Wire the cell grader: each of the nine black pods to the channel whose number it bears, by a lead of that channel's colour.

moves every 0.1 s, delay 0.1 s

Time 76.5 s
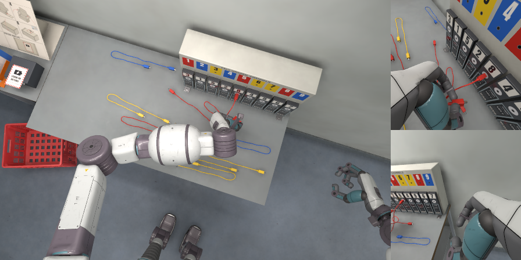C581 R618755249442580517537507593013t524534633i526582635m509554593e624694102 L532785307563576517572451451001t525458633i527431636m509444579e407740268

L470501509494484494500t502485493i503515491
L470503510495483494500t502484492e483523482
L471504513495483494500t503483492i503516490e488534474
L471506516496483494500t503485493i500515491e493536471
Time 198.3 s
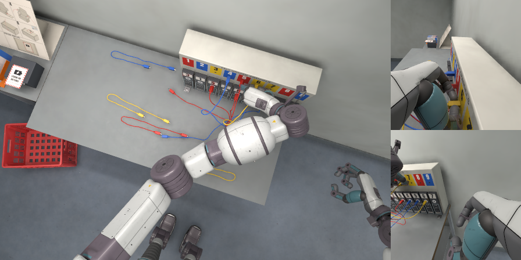C581 R617755249442580518538507592013t524535633i526582635m509554592e622704101 L551759336509581557598501482003t523462634i527431637m509445579e473736251

R481503500 L494489489t501508501i499488498m500501506e513527468
R472506500 L486484485t501509501i498487498m500500507e512532462
R466508502 L476478487t501504499i499492498m500500507e505531466
R458511504501500500500 L463477490502503500500t501499499i500497500m500500507e489533476
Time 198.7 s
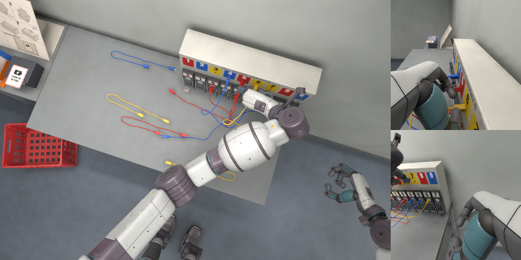C581 R610756249442580518538507592013t524535633i526582635m509554592e622704100 L548754332510582556598500482016t524469634i526421636m509445584e477744241

R452514506501499500500 L453478495502507500500t500496499m500501506e469535490
R449513507 L447479498503512500500t500496500m500501505e449533505
R447515506 L445482499503516499500t500497500m500500503e434528516
R448514506501499499500 L446485499502518499500e431525514
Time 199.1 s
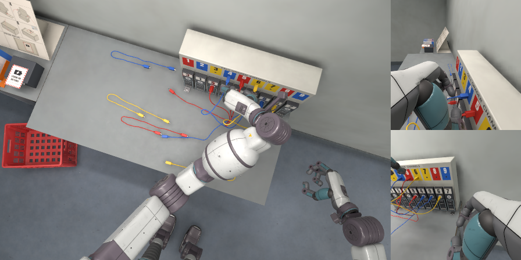C581 R591762251442580518537506593013t524535633i526582635m509554592e621707101 L531744329517581557596500471015t524467633i526418636m509446591e465758236

R448514505 L448487499502519499500e434522509
R449515505 L451491499501519499500e433518507
R449515505501499500500 L454492499501519498500e435514505
R449514506 L456492500501519498500e439512499
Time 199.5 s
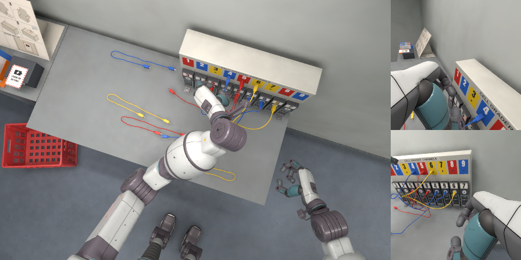C581 R569768253443580518536505593013t524535633i526582635m509554592e620715106 L510739328533579552585499447014t524466633i526418636m509446593e436768240

R448517505500499500500 L456496500500519498500e442512494
R449515506501499500500 L457496499500519498500e444509493
R449515505 L458497498500519498500e444506491
R449516505501499500500 L459499498500519499500e444503490
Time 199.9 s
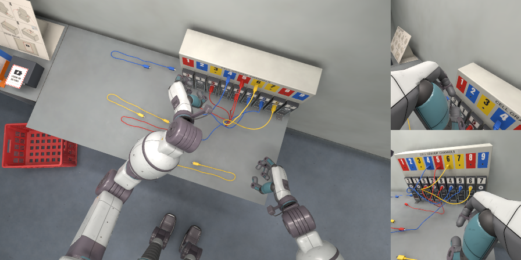C581 R547774255443580518535503594013t524535633i526582635m509554592e615727113 L492737327549577541566498425014t524466633i526418636m509446593e411772239

R449515506 L459498498499519499500e445500490
R449518505500499499500 L458501498498519499500e445498489
R448517505501499499500 L458502498499519500500
R448517505501499500500 L458502498499519500500
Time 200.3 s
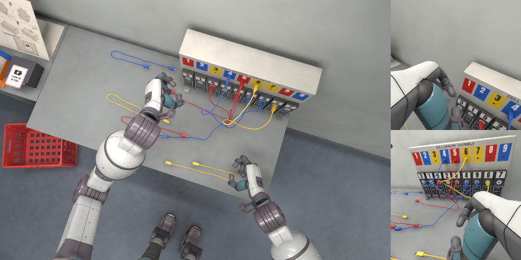C581 R525781257443580518534503594013t524535633i526582635m509554592e607743122 L475736326559577525543496410014t524466633i526418636m509446593e388773235

R449517505 L457503497498519500500
R450519505500499500500 L456505496498519500500
R451520505501499499500e468532518 L455508495498519501500
R451521505e466530517 L453510494499519501500
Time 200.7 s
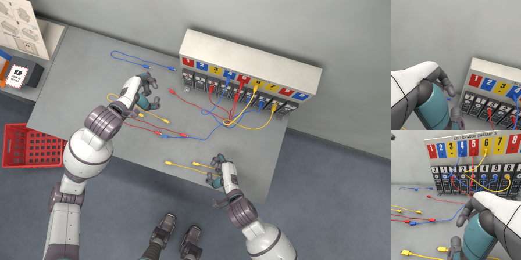C581 R504788259442580518533502595013t524535633i526582635m509554592e594759130 L457738323563578507516495401014t524466633i526418636m509446593e366769229

R451523505e464530515 L451512493499519501500
R453525505 L450517492498518502500
R456528504501499500500 L452520491498516502500
R463528504 L458522490499512501500
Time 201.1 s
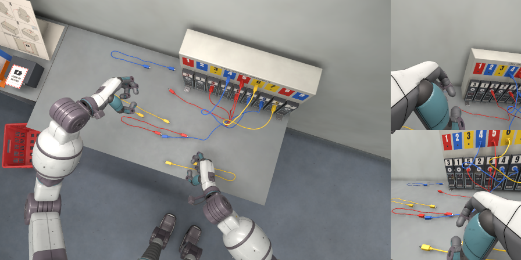C581 R483798261443580518532501595013t524535633i526582635m509554592e579771136 L437743319560579489489494401014t524466633i526418636m509446593e348763220

R472528503 L466522490499508501500
R482524502e482511501 L475521491499505501500
R489521501e489506500 L483517493
R497513501 L491511496
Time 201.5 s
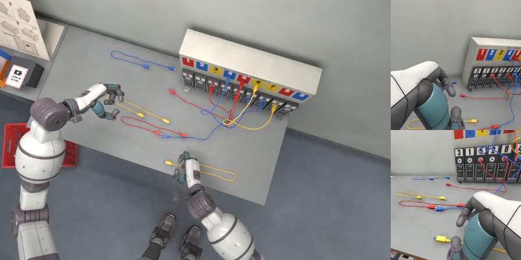C581 R470809263443580519531500595013t524535633i526582635m509554592e568779138 L422752314557580480476493403014t524466633i526418636m509446593e339762210

R499504500
hold
hold
R494502503500499500500
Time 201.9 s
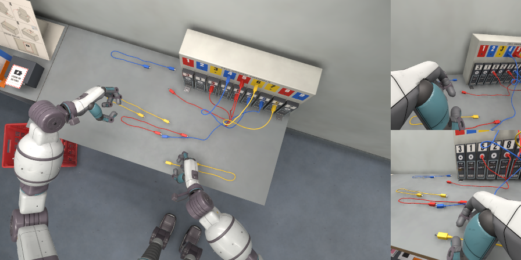C581 R469812263443580519531500595013t524535633i526582635m509554592e567779137 L419754313557580480476493403014t524466633i526418636m509446593e339763207

R488505506500498500500
R484507507500497500500
R484509506500497500500
R487511504500498500500
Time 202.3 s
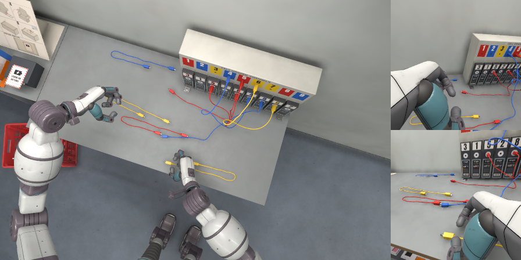C581 R464814265442580517528500596013t524535633i526582635m509554592e564780140 L419754313557580480476493403014t524466633i526418636m509446593e339763207

R492512502500499500500 L500500500
R496511501
R498508501 L500500500
R500505500
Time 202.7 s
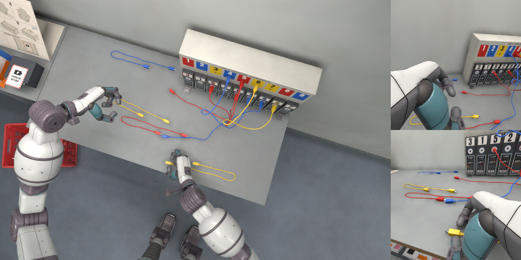C581 R461819266442580516527500596013t524535633i526582635m509554592e561782142 L419754313557580480476493403014t524466633i526418636m509446593e339763208

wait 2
Rt499499500
Rt499500500i500499500
Rt499503500i501495500
Rt499504500
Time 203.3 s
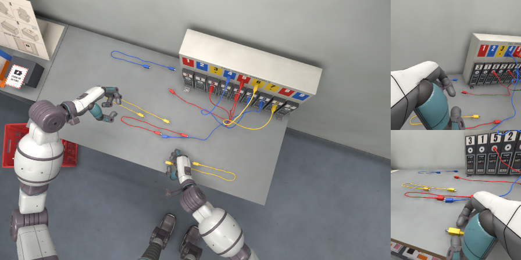C581 R461820266442580516527500596012t525535633i526581635m509554592e560782142 L419755313557580480476493403014t524466633i526418636m509446593e339763207

Ri500495500
Ri500495500
Rt499502500i500495500
Ri501495500
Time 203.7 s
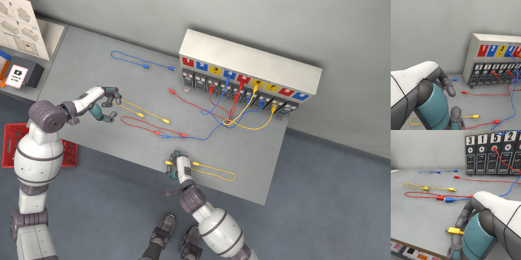C581 R461820266442580516527500596005t525539633i527575635m509554592e560782142 L419754313557580480476493403014t524466633i526418636m509446593e339763207

Rt499503500i501495500
Rt499504500i501495500
Rt499500500i500500499
Rt499502499i500499498m500500499
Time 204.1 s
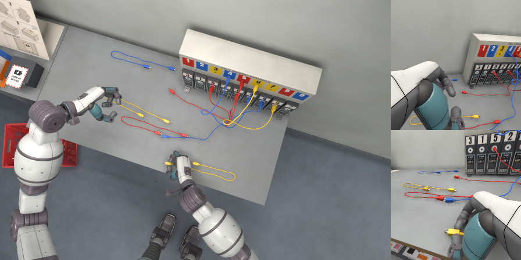C581 R461819266442580516527500596002t525540633i527570636m509554592e560782142 L419754313557580480476493403014t524466633i526418636m509446593e339763207

Rt499504498i500497497m500500496
Rt500505498i501495498
Rm500500496
R500500501t500505499m500500496
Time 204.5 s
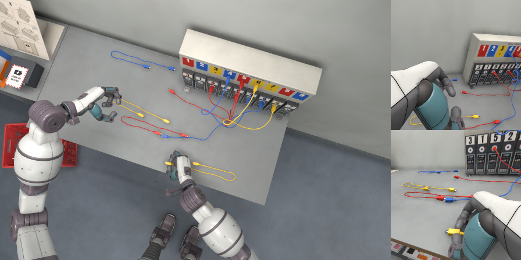C581 R461820266442580516527500596001t525541632i527570635m509554589e560782142 L419754313557580480476493403014t524466633i526418636m509446593e339763207

R500497501i501495498m500500496
R500493501m500500496e504498504
R500490500t500503499i500496498m500500496
R500488500t500501500i500498499m500500496
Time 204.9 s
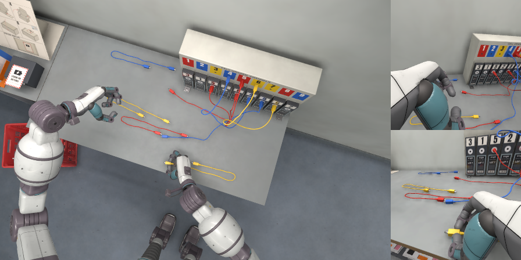C581 R461818266442580516527500596000t525541633i528570635m509554584e561782142 L419755313557580480476493403014t524466633i526418636m509446593e339763208

R500485500m500501498
R500484500m500500501
R500490500
hold
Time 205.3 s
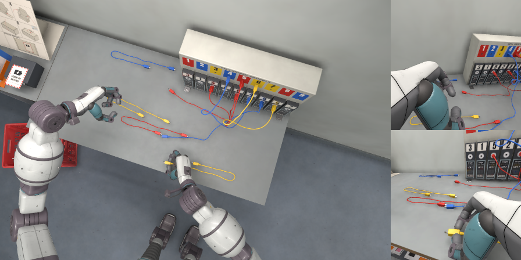C581 R461812266442580516527500596001t524541633i527570635m509555582e562781144 L419754313557580480476493403014t524466633i526418636m509446593e339763208

hold
hold
R502491500t501504498i501496498m500500501
R505481501499502500500t501507497i501493497m500500499
R511472502498505500500t501508497m500501498e505495506
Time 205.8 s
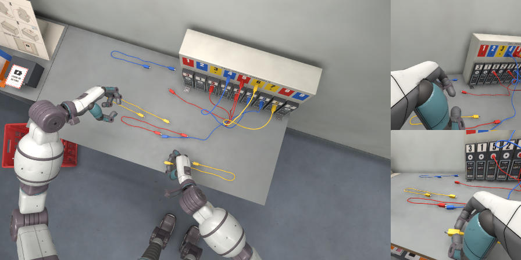C581 R461810266442580516527500596001t524541633i527570635m509554583e562781144 L419755313557580479476493403014t524466633i526418636m509446593e339763208

R518468503496508501500i501493497m500501497e506495506
R528466505495512501500t501508497i501492496m500501497e507495505
R536467506493514502500t502510496i502490495
R540470507493516502500t502511496i502489494
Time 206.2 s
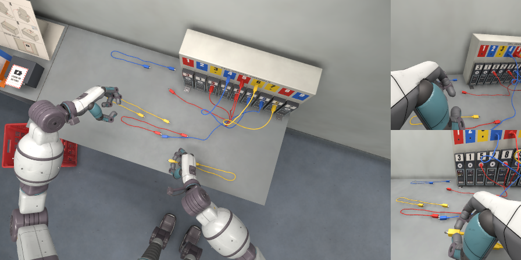C581 R469797267443580519538505592001t524542633i527570635m509556580e565779146 L419755313557580480476493403014t524466633i526418636m509446593e339763208

R542474507493517503500t502513495i503487493m500500499
R541479506493518503500t502515494i503486492e504497504
R541482507493518503500t502516493i503484491e504496505
R540485507493517504500i501484490e502497505
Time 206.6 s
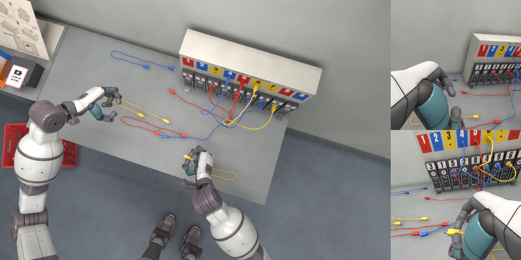C581 R486786270444579525558516580000t525542633i529570636m509556579e567777147 L419755313557580480476493403014t524466633i526418636m509446593e339763208

R539487507493517505500e501498504
R538491507494518505500e500499504
R538491507494518505500
R538493507494517505500
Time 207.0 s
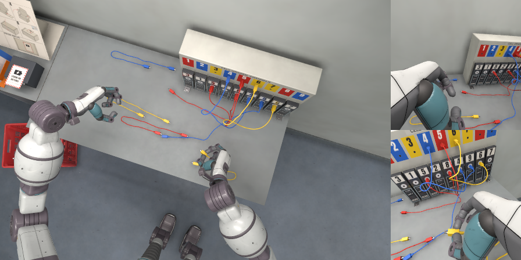C581 R503780274445578531574528561000t525543633i530570636m509556579e568777148 L419754313557580480476493403014t524466633i526418636m509446593e339763207

R538495508495517506500
R537497508496518506500
R537498507496518506500
R537498508497518506500e499500504
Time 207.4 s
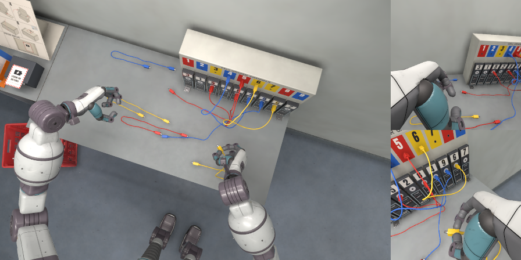C581 R519778277447575539584539538000t524543633i530570636m509556579e566777149 L419755313557580480476493403014t524466633i526418636m509446593e339763207

R538500509497517507500t504515492
R539501509497517507500
R539503510498518507500
R539504511499518507500
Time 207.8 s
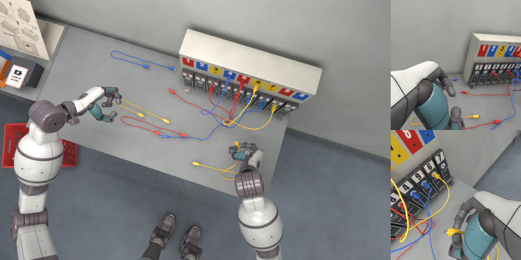C581 R535777281450572548585550514000t525543633i530569636m509556579e565777151 L419754313557580480476493403014t524466633i526418636m509446593e339763208

R539506511499517507500e497500505
R542507513500517507500e498499506
R544509515501518507500e497499508
R545511518501517507500
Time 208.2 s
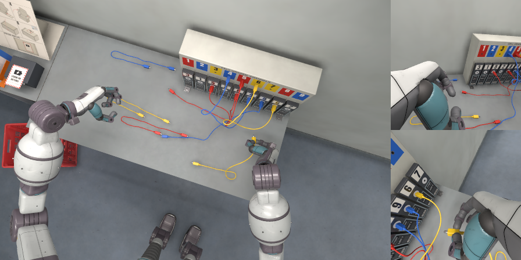C581 R552779287455567560580560492000t525543633i530569636m509556579e564777153 L419754313557580480476493403014t524466633i526418636m509446593e339763208

R545512521501517506500
R543513525501515505500
R540513528502513505500
R533511530502509503500e501490523
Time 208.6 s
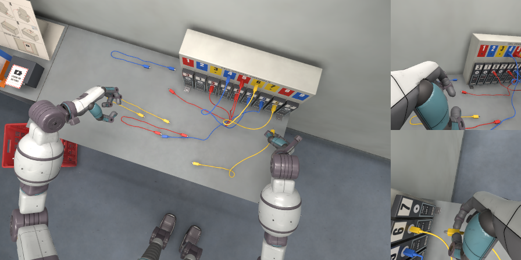C581 R572784296464562570569568475000t525543633i530569636m509556579e562777159 L419754313557580480476493403014t524466633i526418636m509446593e339763208

R526508529501505501500t504515493i500484490
R518504526
R511502521
R504500513
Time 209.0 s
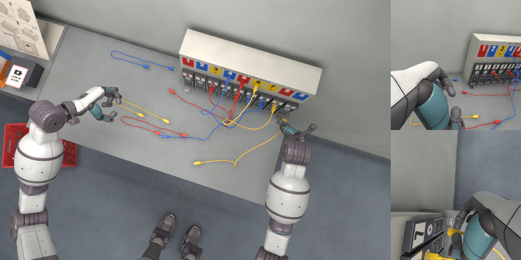C581 R584788309467560573564571471000t525542633i529570636m509556579e562772169 L419754313557580480476493403014t524466633i526418636m509446593e339763208

R501500504
Rt504514493i501486491
Rt504510495i500489494m500501499
Rt503507497i500493496
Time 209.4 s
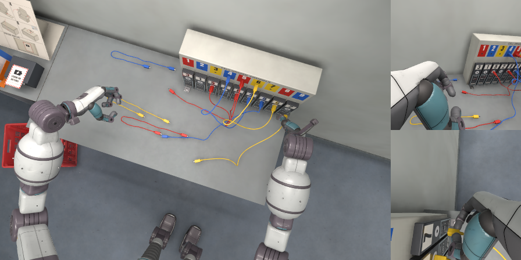C581 R585788312468560573564571471000t525542633i528570636m509556579e562771172 L419755313557580480476493403014t524466633i526418636m509446593e339763208

hold
hold
Rm500499500
hold
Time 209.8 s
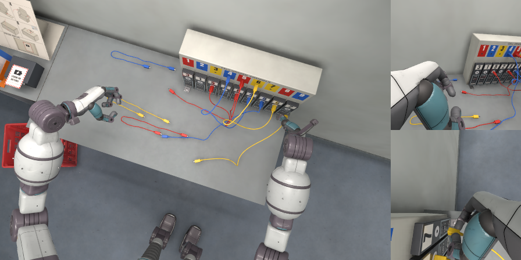C581 R585788312468560574565571471001t527541633i527570635m509556578e562771172 L419755313557580480476493403014t524466633i526418636m509446593e339763208

R500500501501498500500
R501500503502495499500
R502500504504492498500
R502499504504491499500
R502499503503493499500t501509496i501492496m500500501
